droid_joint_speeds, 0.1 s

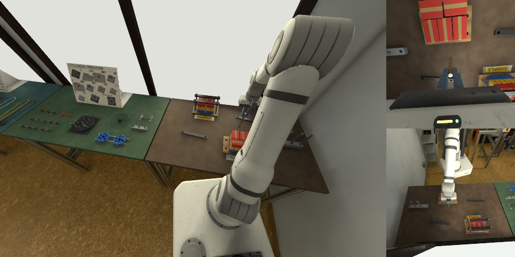R joints 25 24 110 -1 46 -9, 501 -209 186, -1 -1 -100, 26 96 -1, 11. Torso joints 568. Base. Camera -2 143 741, 61 -5 -79, -9 -100 0

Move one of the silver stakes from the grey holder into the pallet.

[-0.44, -0.25, 0.53, 0.00, -0.29, 0.44, 0.94, 0.000, 0.000, 0.000, 0.00]
